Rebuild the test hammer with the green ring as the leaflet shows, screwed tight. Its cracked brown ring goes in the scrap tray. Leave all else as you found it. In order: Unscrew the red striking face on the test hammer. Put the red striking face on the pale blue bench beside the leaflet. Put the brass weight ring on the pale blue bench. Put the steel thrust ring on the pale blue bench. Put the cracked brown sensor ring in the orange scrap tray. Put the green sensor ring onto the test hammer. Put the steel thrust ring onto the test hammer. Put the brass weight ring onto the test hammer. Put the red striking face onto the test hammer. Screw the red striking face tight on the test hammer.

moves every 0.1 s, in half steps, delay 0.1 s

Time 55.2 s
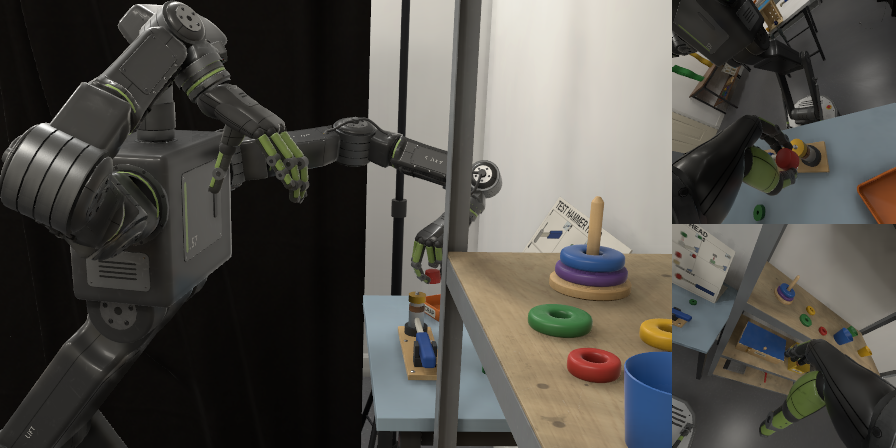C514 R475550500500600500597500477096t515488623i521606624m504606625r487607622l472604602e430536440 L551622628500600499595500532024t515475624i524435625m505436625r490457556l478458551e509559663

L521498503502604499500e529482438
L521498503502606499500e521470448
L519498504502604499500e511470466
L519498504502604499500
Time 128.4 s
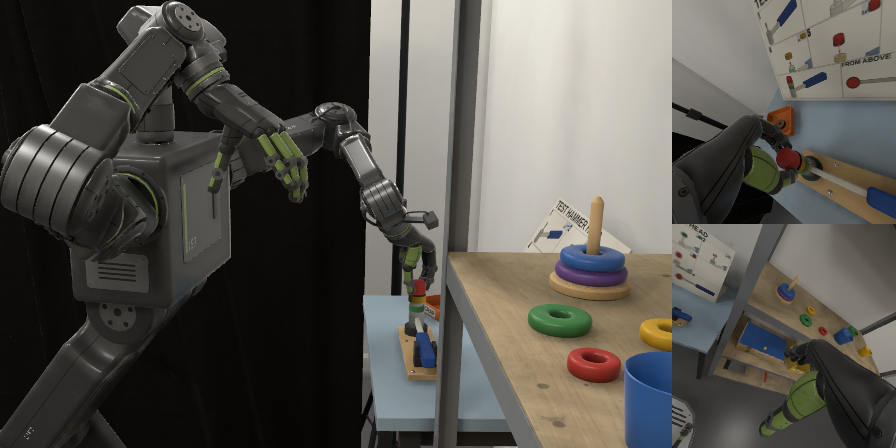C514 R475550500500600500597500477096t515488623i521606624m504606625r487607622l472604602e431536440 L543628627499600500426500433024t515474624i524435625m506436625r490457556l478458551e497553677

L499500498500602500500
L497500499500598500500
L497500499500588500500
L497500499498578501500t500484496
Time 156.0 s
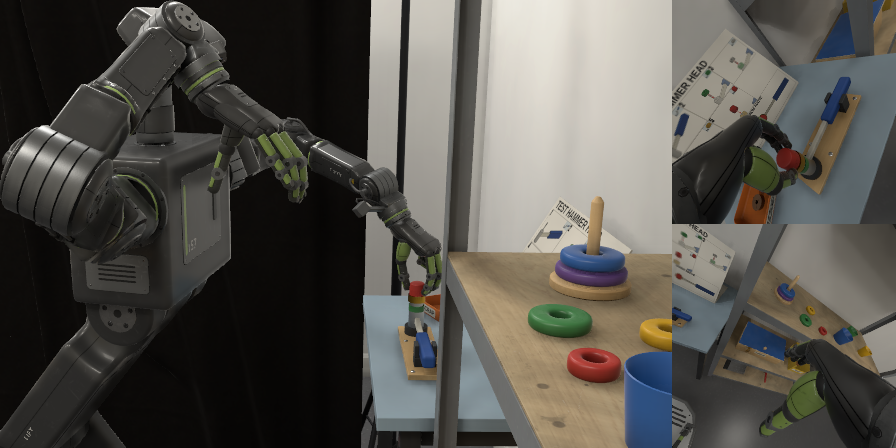C514 R474550500500600500597500477096t515488623i521606624m504606625r487607622l472604602e431536440 L543628627501600500416500554029t515476624i524432626m506432626r489457556l477459551e471564694

L498498501501446502500t500507500r500501504l502502503
L499496498500430500500i500495500m500494500r500502507l501501505
Re502500499 L501496497499418498500m500499499e543498481
L502496499499410498500r500500504l500500502
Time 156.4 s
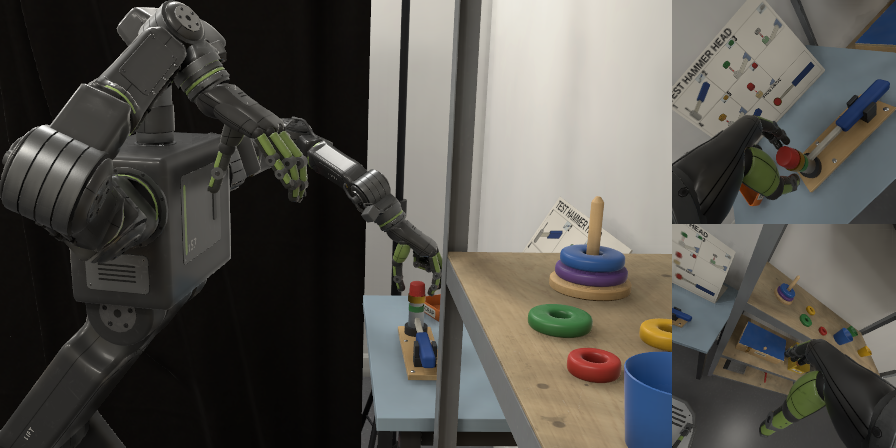C514 R474550501500600500597500477096t515488623i521606624m504606625r487607622l472604602e431536440 L543629627499600500401499515047t515484624i524422626m506422626r490459561l478460555e474563693

L502498499499404498500r500500502l500500502
L502498499502398499500r500500502
L499498498501392502500l501500502e595488426
L499498498500390500500r500500502
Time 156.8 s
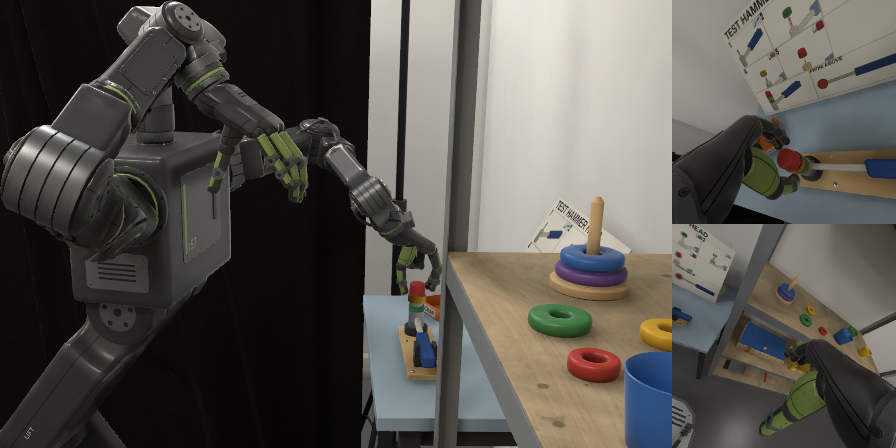C514 R474550501500600500597500477096t515488623i521606624m504606625r487607622l472604602e431536440 L543628627500600500417500445047t515484624i524423626m506423625r490459565l478460558e490562684

L497498499501390502500r500501501
L496500498501392502500l500500501e561482426
L496498498499392503500e551460428
L498494501501390502500e537456437
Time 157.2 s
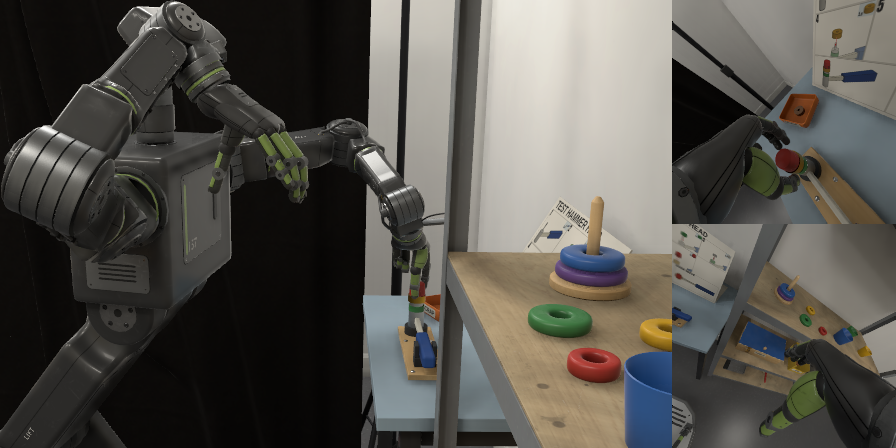C514 R475550500500600500597500477096t515488623i521606624m504606625r487607622l472604602e431536440 L543629627501600500484500401047t515484624i524423626m506423625r490460566l478460559e506560668

L497496499501390502500e526468449
L497496499498392501500
L498496501497392499500e508508487
L498498501498392501500
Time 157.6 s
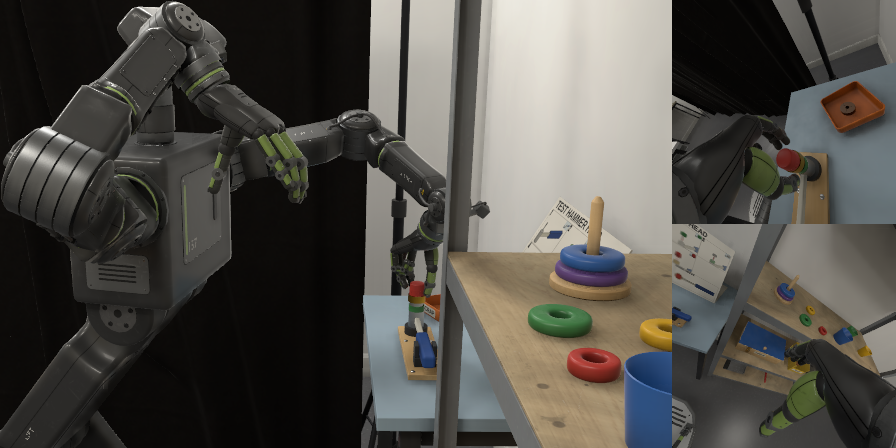C514 R475550500500600500597500477096t515488623i521606624m504606625r487607622l472604602e431536440 L543628627500600500562500422047t515484624i524423626m506423625r490460566l478460559e512554658

L500496500500394500500
L498498501499392498500
L497498502499392498500
L497498502499394498500
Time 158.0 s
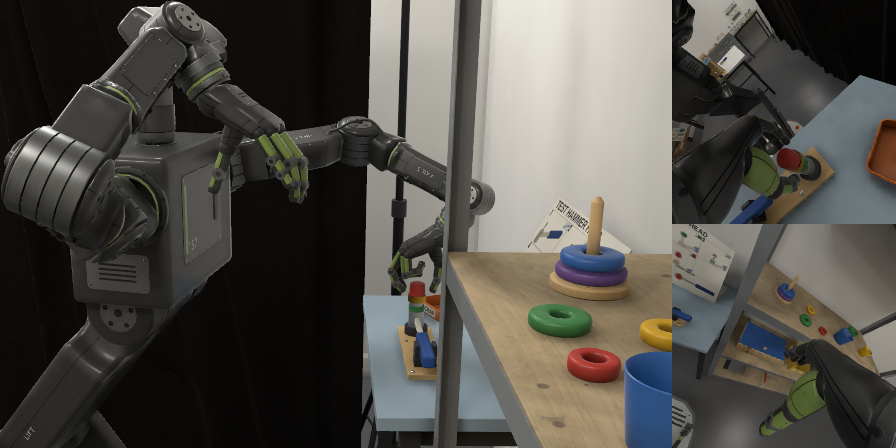C514 R475550500500600500597500477096t515488623i521606624m504606625r487607622l472604602e431536440 L543628626500600501600500493047t515484624i524423626m506423625r490460566l478460559e511558660

L498498501499394498500
L498498501499392498500
L498498501499392498500
L497498499499392498500
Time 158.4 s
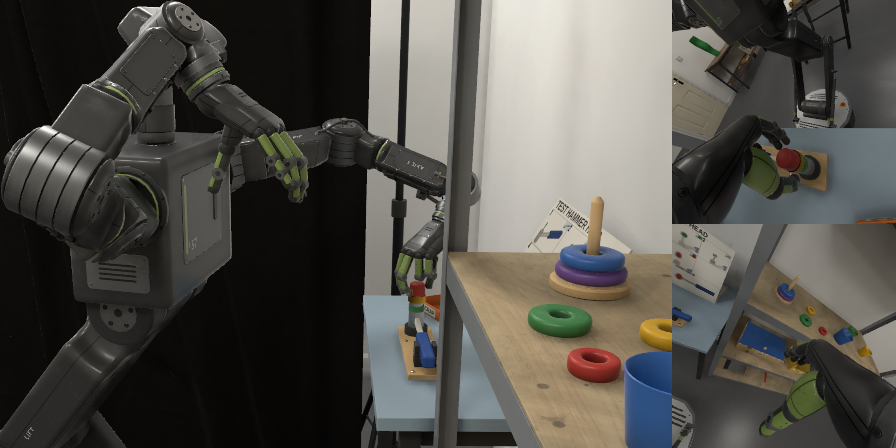C514 R475550500500600500597500477096t515488623i521606624m504606625r487607622l472604602e431536440 L543628627500600501573499568047t515484624i524423626m506423625r490460566l478460559e503561672

L497498499499392498500
L497498499499394498500
L497496499498414497500e432498545
L496496498498456497500
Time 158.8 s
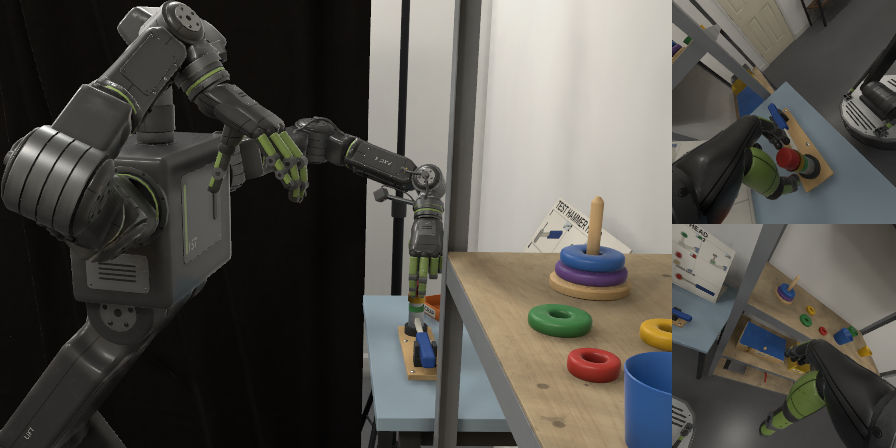C514 R475550501500600500597500477096t515488623i521606624m504606625r487607622l472604602e431536440 L543628627499600501502499600047t515484624i524423626m506423625r490460566l478460559e487562686

hold
hold
hold
L497498499500500500500
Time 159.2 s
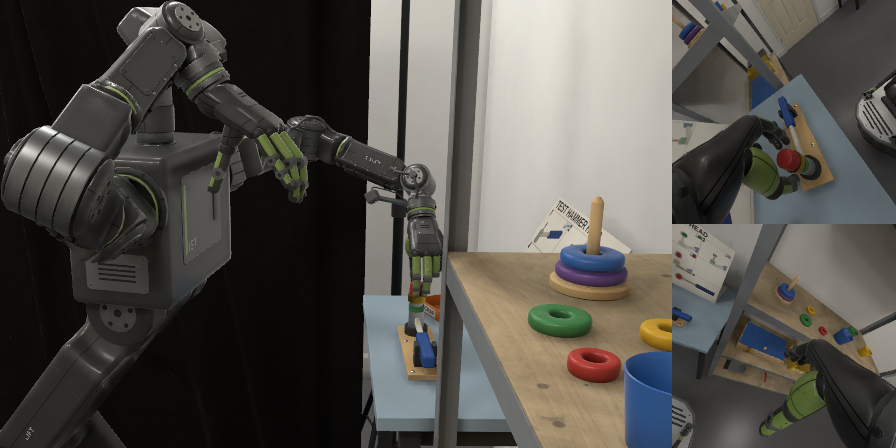C514 R475550500500600500597500477096t515488623i521606624m504606625r487607622l472604602e431536440 L543628627500600500491500600047t515484624i524423626m506423625r490460566l478460559e482561689

hold
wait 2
Lt500495500i500505500m500504500
hold
Lt500495500i500506500m500504500
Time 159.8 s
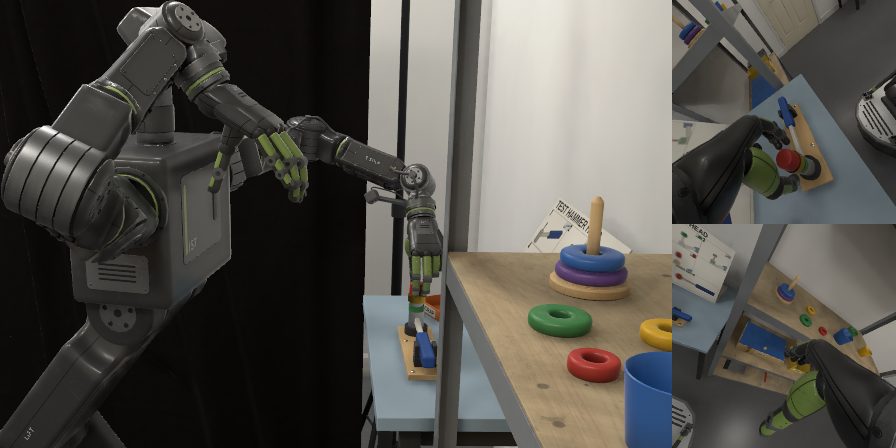C514 R475550501500600500597500477096t515488623i521606624m504606625r487607622l472604602e431536440 L543628627500600500490500600044t515483624i524424626m506423625r490460566l478460559e482561689

Lt500496500i500506500m500504500
Lt500496500i500506500m500504500
Lt500496500i500506500m500504500
Lt500496500i500506500m500504500
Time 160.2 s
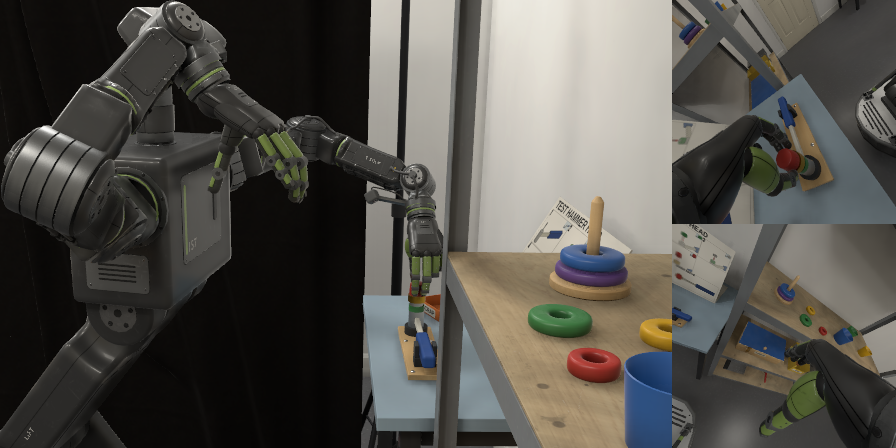C514 R475550501500600500597500477096t515488623i521606624m504606625r487607622l472604602e431536440 L543628627500600500490500600032t515477624i524432626m506429625r490460566l478460559e482561689

Lt500496500i500501499m500504500
Lt500501500m500504500
Lt500494499i499506499m500502500
Lt502479494i498514497m500508497r500499498l501500498
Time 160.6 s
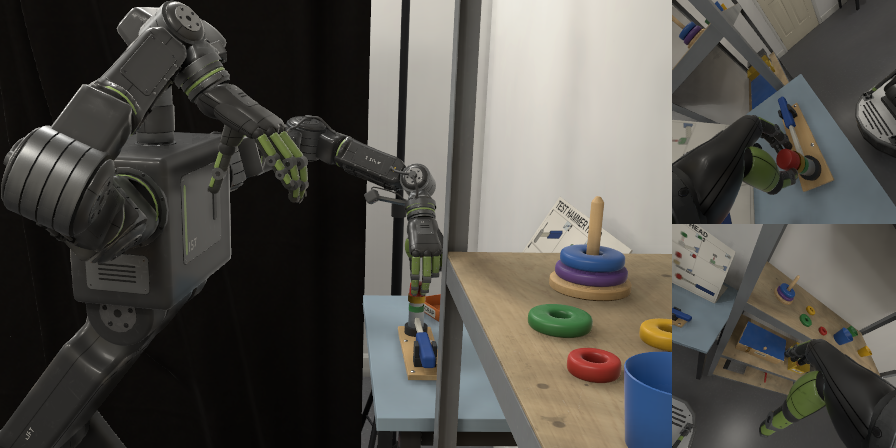C514 R475550500500600500597500477096t515488623i521606624m504606625r487607622l472604602e431536440 L543628627500600500490500600028t515476625i524433625m506433625r490460566l478460559e482561689

Lt503469489i497518495m499513494r500500497
L500498500500504500500l501500497
L498498501500538500500t503470489i497518494m500513495r500500497
L500498500502578499500r500500497l501500498
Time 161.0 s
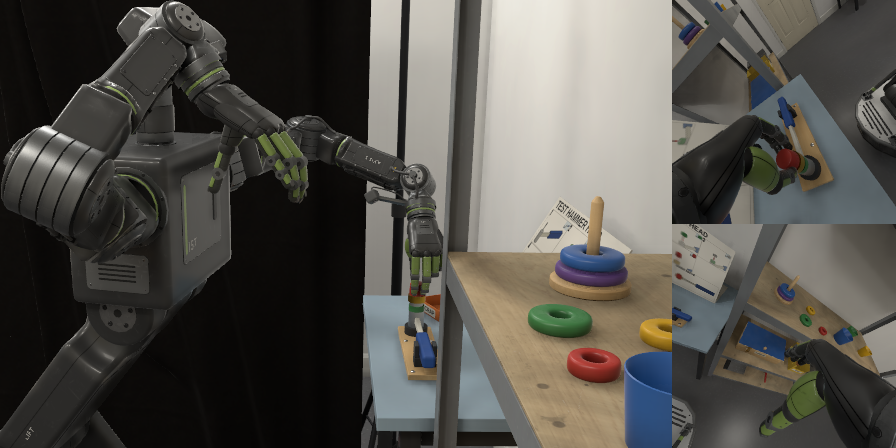C514 R474550501500600500597500477096t515488623i521606624m504606625r487607622l472604602e431536440 L543628627500600500492500600024t515473624i524435626m505434625r490460563l479460557e483561688

L500500500500598500500t503469488i497520493m500514494r500500497l500500498
L500500500500600500500t504465485i497522492m499516493r500500497l500500498
L500498500500600500500t504462483i497523491m499518492l500500498
L500498500503600501500t504461482i496524491r500499497l500499498
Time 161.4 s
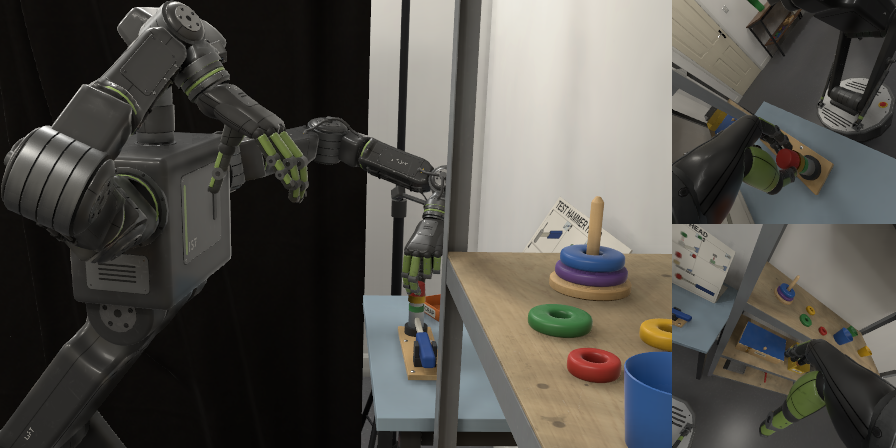C514 R475550500500600500597500477096t515488623i521606624m504606625r487607622l472604602e431536440 L543628627500600500555500584023t515473624i524435626m506434625r490460560l479460554e496561678

L499500498503600501500l500499498e552488434
L497500499502600499500
L497498499502600499500
L499498498503600501500r500499499l500499499
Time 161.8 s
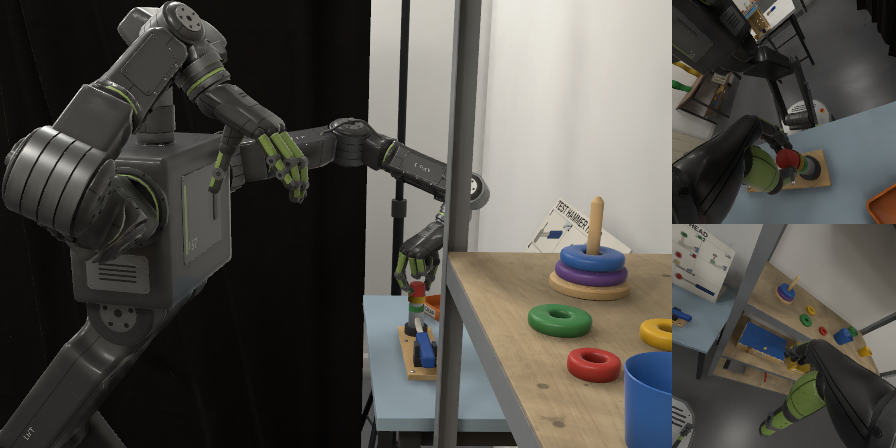C514 R475550501500600500597500477096t515488623i521606624m504606625r487607622l472604602e431536440 L543628627501600500597499523023t515473624i524435626m505434625r490459557l478459552e508560665

L499500498503602501500
L497500499500602500500
L497500499500600500500i497524490r500498499e506482487
L497500499502600499500
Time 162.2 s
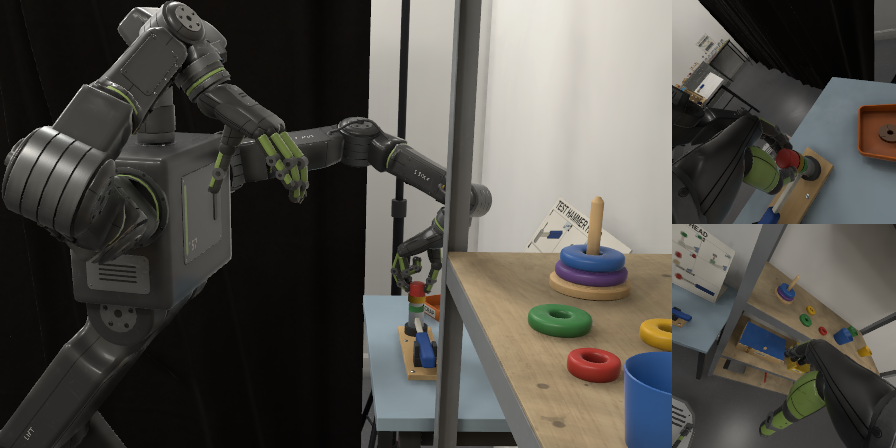C514 R475550500500600500597500477096t515488623i521606624m504606625r487607622l472604602e431536440 L543628627500600500586500449023t515473624i524435626m505434625r490459556l478458551e512558659

L498500501502600499500
L498502501502602499500
L497502502502602499500
L497502502500598500500e475482535
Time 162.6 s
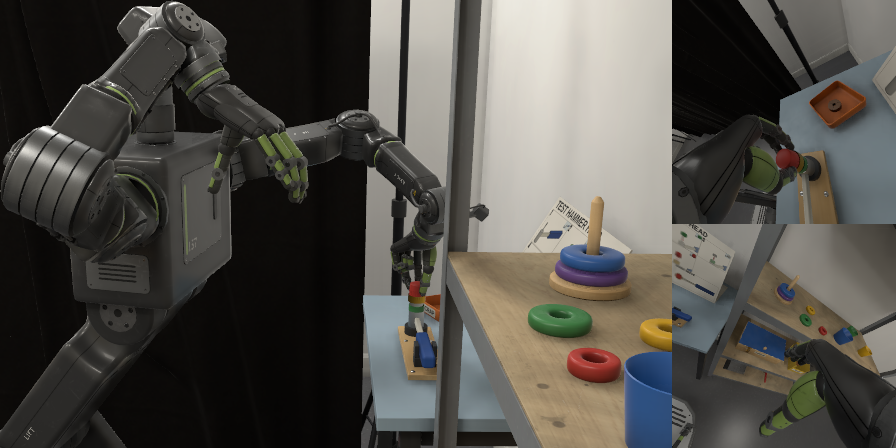C514 R475550500500600500597500477096t515488623i521606624m504606625r487607622l472604602e431536440 L543628627500600500528500404022t515472624i527437625m505434625r490457556l478458551e511554660

L497502502500574500500
L498502504502548499500
L499502503502534499500
L498502504500532500500
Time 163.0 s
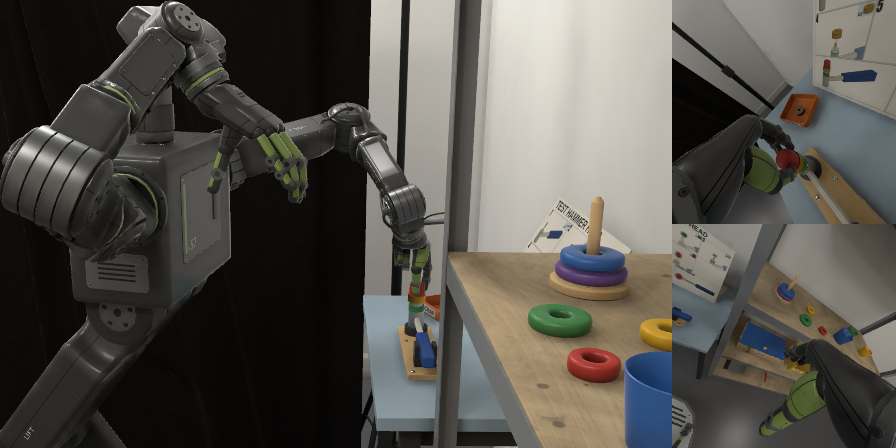C514 R474550500500600500597500477096t515488623i521606624m504606625r487607622l472604602e431536440 L543628626500600500471500404022t515473624i527438625m505434625r490457556l478458551e506552666

L498502504499532498500
L498502504499532498500
L498502504499532498500
L498502504499532498500
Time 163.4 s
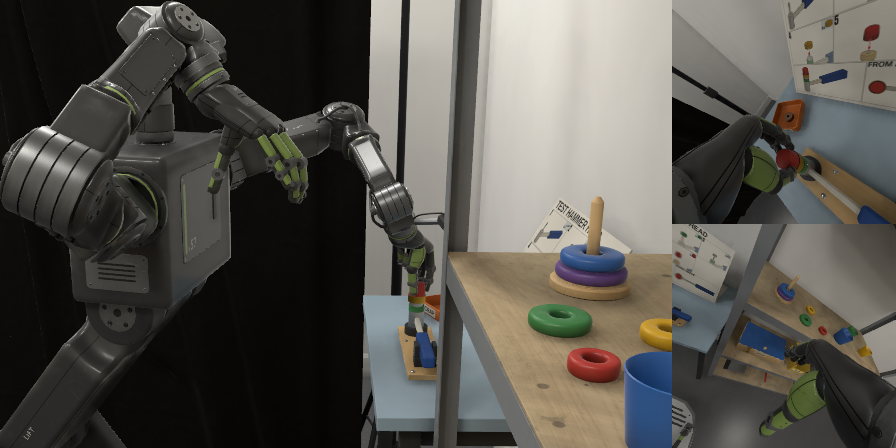C514 R474550500500600500597500477096t515488623i521606624m504606625r487607622l472604602e431536440 L543628626500600500449500414022t515473624i527438625m505434625r490457556l478458551e503552670

L498502504500532500500
L498502504500530500500e477516530
L498502504499532498500t505461482i493522491m500518492
L498502504499532498500
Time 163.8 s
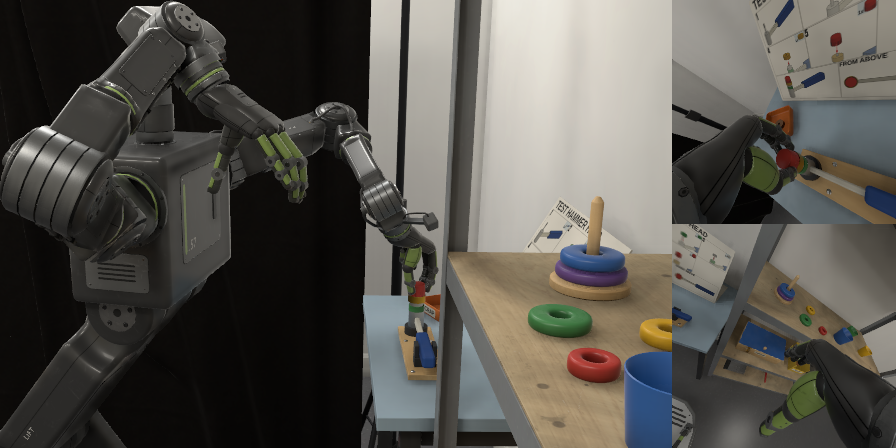C514 R474550500500600500597500477096t515488623i521606624m504606625r487607622l472604602e431536440 L543628626499600501430500428022t515473624i527437625m505434625r490457556l478458551e499553675

L498502504501532497500
L498502504499532498500e469520530
L499502503499532498500
L499502503499532498500
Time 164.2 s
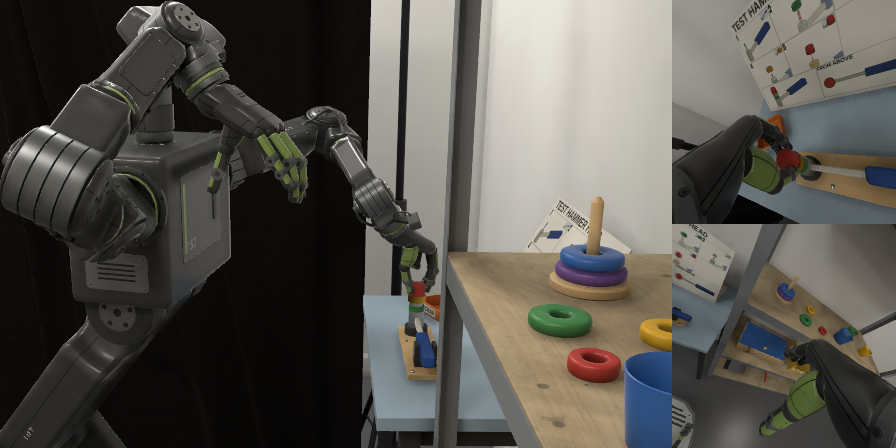C514 R474550500500600500597500477096t515488623i521606624m504606625r487607622l472604602e431536440 L543628627500600500415500447022t518473624i524435626m505435624r490457556l478458551e493556681

L499502503500532500500
L498502501500532500500
L498502501499532498500t498460482i497525490m500515493
L498502501499532498500
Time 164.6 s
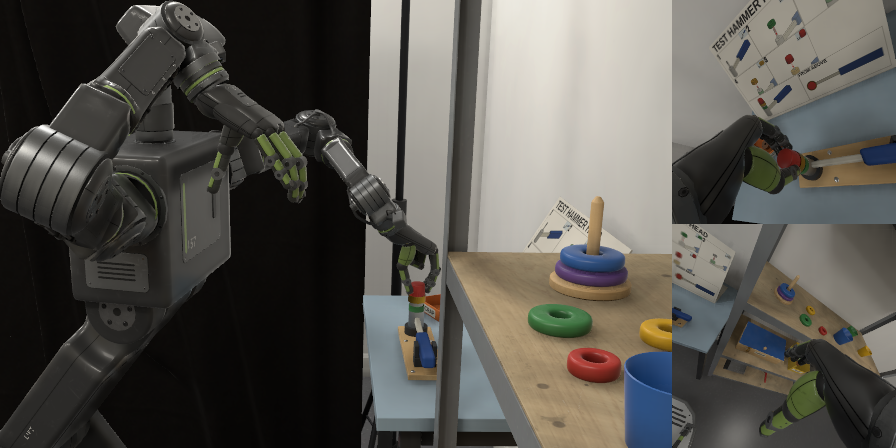C514 R474550500500600500597500477096t515488623i521606624m504606625r487607622l472604602e431536440 L543628627499600501405500469022t521473624i523435626m505436624r490457556l478458551e487558686

L498502501499532498500t497461482
L500502500499534498500
L500502500500534500500e468518521
L498502501500532500500t496461482
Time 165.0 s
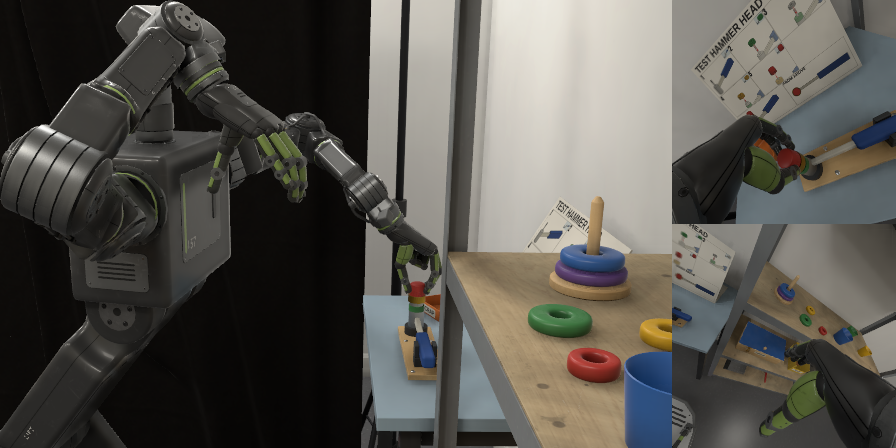C514 R474550500500600500597500477096t515488623i521606624m504606625r487607622l472604602e431536440 L543628627500600501400500493021t520473624i528437626m505436624r490457556l478458551e481560689

L498502501497524499500
L500502500497516499500
L498502501499512498500
L498502501499512498500t495461482i492523490
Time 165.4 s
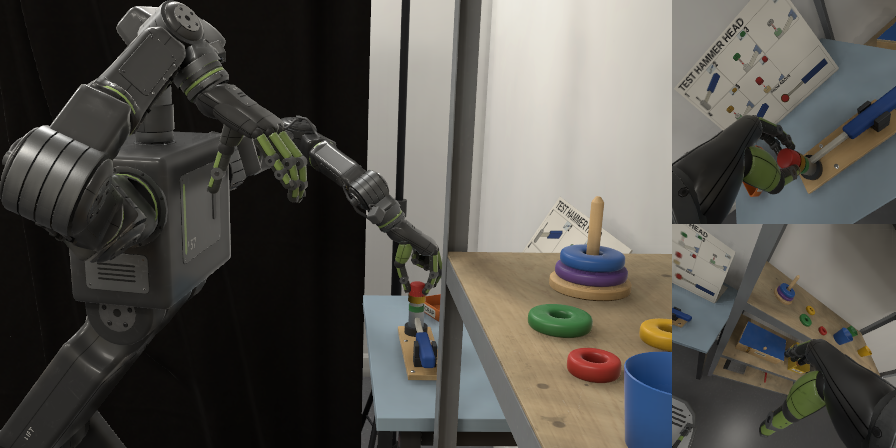C514 R474550500500600500597500477096t515488623i521606624m504606625r487607622l472604602e431536440 L543628627500600501401500511021t521473624i528437626m505436624r490457556l478458551e477562692

L498502501498512501500
L500502500498512501500
L498502501499512498500t494461482
L498502501499512498500
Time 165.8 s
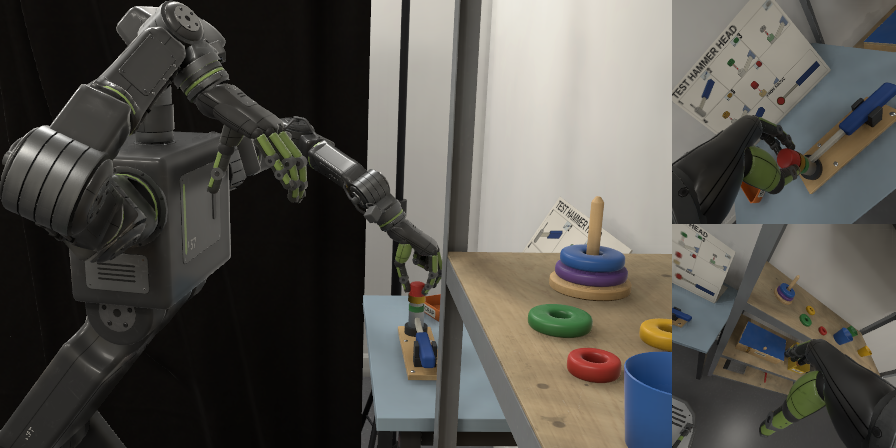C514 R474550500500600500597500477096t515488623i521606624m504606625r487607622l472604602e431536440 L543628627500600501402500519021t521472624i528438626m505436624r490457556l478458551e475563692

L500498500500500500500
Lt493461482i492524490
hold
hold
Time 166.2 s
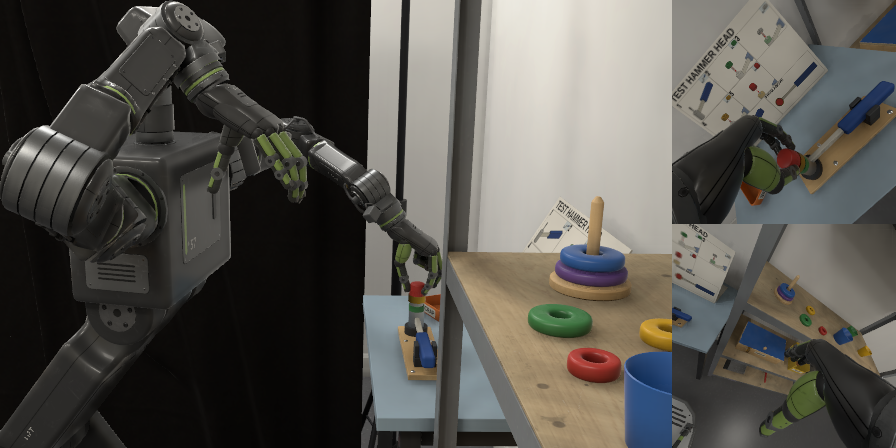C514 R474550500500600500597500477096t515488623i521606624m504606625r487607622l472604602e431536440 L543628627500600502402500520020t520472624i530439625m505436624r490457556l478458551e475563692

L499500503i488520490m501517492
L498498501500500500500
hold
hold
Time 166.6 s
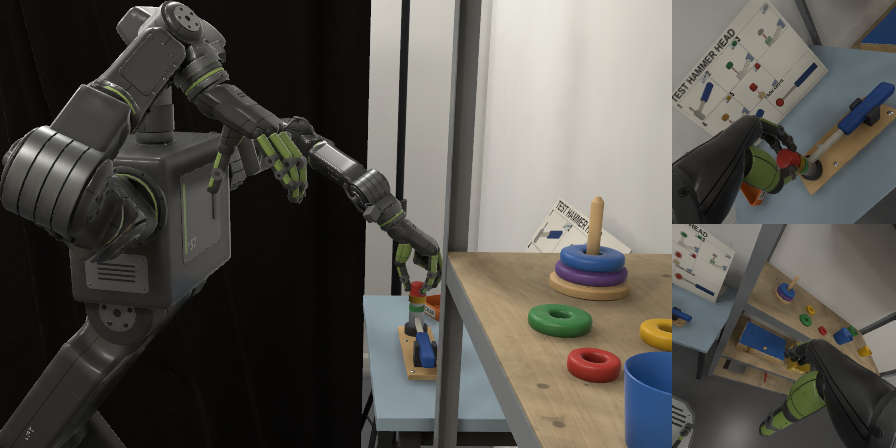C514 R474550500500600500597500477096t515488623i521606624m504606625r487607622l472604602e431536440 L543628626500600502402500520019t518472624i530441625m506435624r490457556l478458551e476563692

hold
Lt497463484
L499500503500500500500t496481494i494511496m500509497
L501500504497498499500t500501500i500499500m500500501
L499500506497498499500t500502500i500498500m500498500
Lt499504500i501496500m500496500
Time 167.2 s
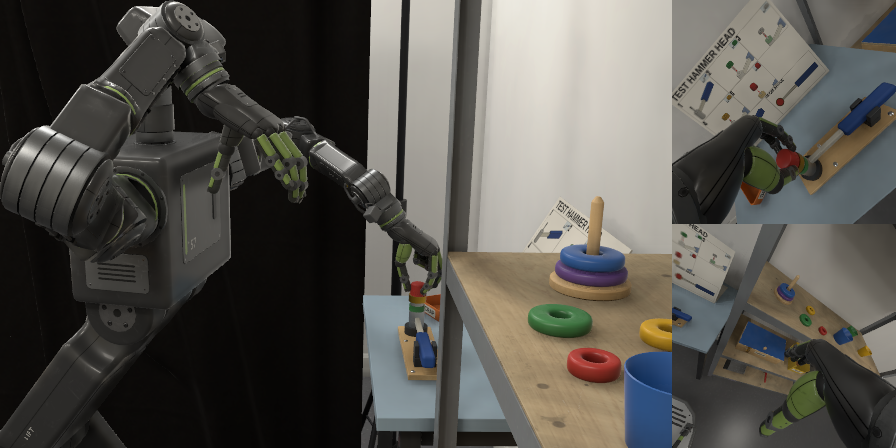C514 R474550500500600500597500477096t515488623i521606624m504606625r487607622l472604602e431536440 L543628626500600501402500519021t518473624i530440625m505434625r490457556l478458551e476563692

Lt498510500i500486500m500488500r500502502l500501502
L498498501t497523499i496475499m501476500r500501504l500501503
L499488498500500500500t497521499i494473499r500503505l501502506
L498476497t498512500i496485500m501490500r500501506
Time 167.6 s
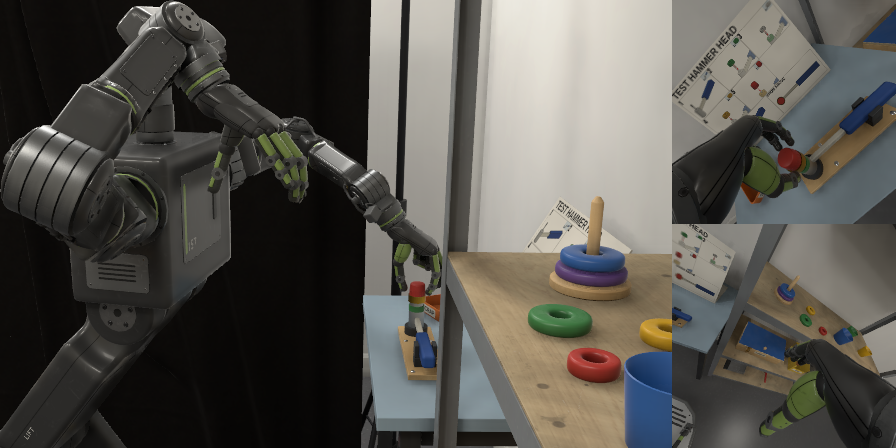C514 R475550501500600500597500477096t515488623i521606624m504606625r487607622l472604602e431536440 L543628627500600501402500518048t517485624i530424625m506420625r490458558l478459553e475563693

L498462497i497496500l500500503
L496450501500502500500r500499503l500500502
L489436512500500500500t500499500i498501500r500500502l500500502
L476428525500496500500r500500502
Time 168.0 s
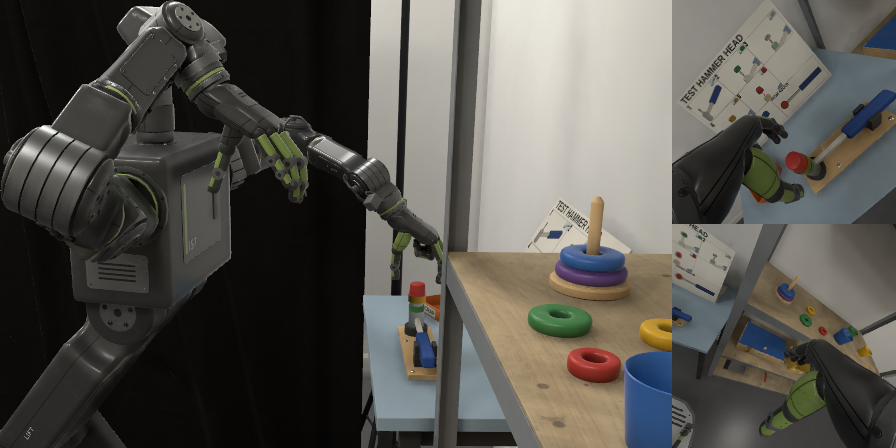C514 R475550500500600500597500477096t515488623i521606624m504606625r487607622l472604602e431536440 L543621627500600501402500519072t515497624i525410625m507410625r490459564l478460558e474562693

L460440545500492500500
L447458561500488500500
L443470569500486500500
L445474565500486500500
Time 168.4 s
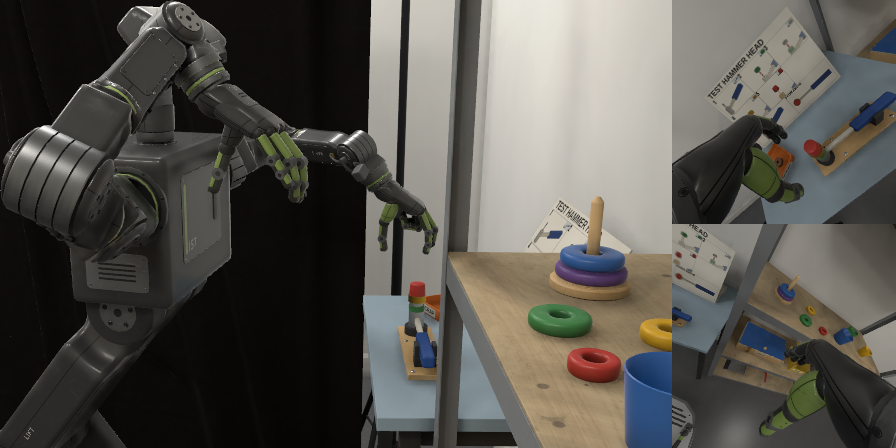C514 R475550500500600500597500477096t515488623i521606624m504606625r487607622l472604602e431536440 L535608636501600501401501513072t515496624i524410625m507410625r490459566l478460559e460567697

L455480551501488502500e437542506
L469486537501492502500
L484492520
hold
